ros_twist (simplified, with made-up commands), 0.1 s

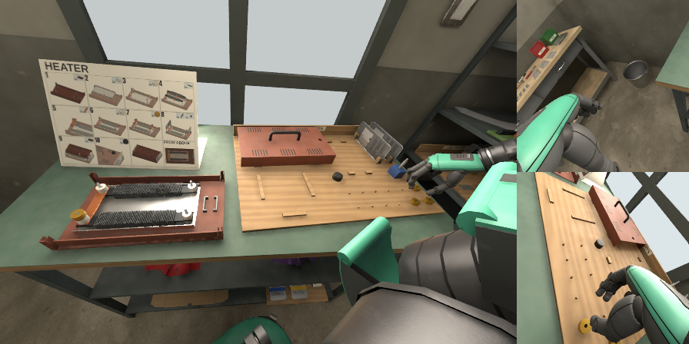R 136 -679 81, 0 0 -100, 95 32 0, 30, tips 15 24 124, 23 69 125, 6 69 125, -10 40 66, -21 39 59. L 377 424 167, -1 0 -100, -85 -52 1, 96, tips 15 12 123, 21 -106 124, 4 -106 125, -13 -107 122, -28 -104 102. Base. Head -35 37. Camera 139 -50 449, 55 -46 -70, -57 -82 9

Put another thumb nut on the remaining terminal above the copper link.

right_twist: {linear: {x: -0.028, y: -0.019, z: -0.037}, angular: {x: 0.00, y: 0.00, z: 0.00}}
right_gripper: {position: 0.030}
right_thumb: {thumb_x: 0.000, thumb_y: 0.000, thumb_z: 0.000}
right_index: {index_x: 0.000, index_y: 0.000, index_z: 0.000}
right_middle: {middle_x: 0.000, middle_y: 0.000, middle_z: 0.000}
right_ring: {ring_x: 0.000, ring_y: 0.000, ring_z: 0.000}
right_little: {little_x: 0.000, little_y: 0.000, little_z: 0.000}
left_twist: {linear: {x: 0.000, y: 0.000, z: 0.000}, angular: {x: 0.00, y: 0.00, z: 0.00}}
left_gripper: {position: 0.096}
left_thumb: {thumb_x: 0.000, thumb_y: 0.000, thumb_z: 0.000}
left_index: {index_x: 0.000, index_y: 0.000, index_z: 0.000}
left_middle: {middle_x: 0.000, middle_y: 0.000, middle_z: 0.000}
left_ring: {ring_x: 0.000, ring_y: 0.000, ring_z: 0.000}
left_little: {little_x: 0.000, little_y: 0.000, little_z: 0.000}
cmd_vel: {linear: {x: 0.000, y: 0.000}, angular: {z: 0.00}}
head: {pan: 0.00, tilt: 0.00}
